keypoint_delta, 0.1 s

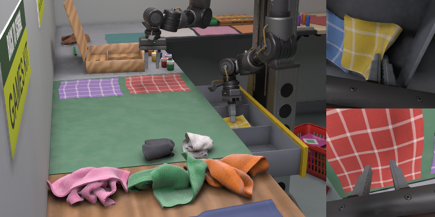R -55 562 2078, -4 100 0, -98 -4 -17, 36. L 269 734 1878, 5 95 -30, -17 30 94, 3. Base. Camera 1437, 0 34 94, 100 1 0

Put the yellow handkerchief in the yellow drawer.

R500500500 L500500500499503505502498492 B500500500
